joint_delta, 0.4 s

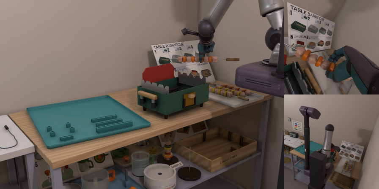R joints -15 22 4 126 92 -48 -33, 490 -9 234, 25 -15 -96, 58 -77 27, 26, tips 15 26 124, 24 66 125, 6 66 125, -10 42 56, -22 42 51. Torso joints 759. Base. Camera -625 1162 520, 78 -56 -29, -58 -81 -1

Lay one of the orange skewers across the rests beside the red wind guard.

R476483517544303544564485t502519495i499490497m500492497r500500500l501499500 B500500500
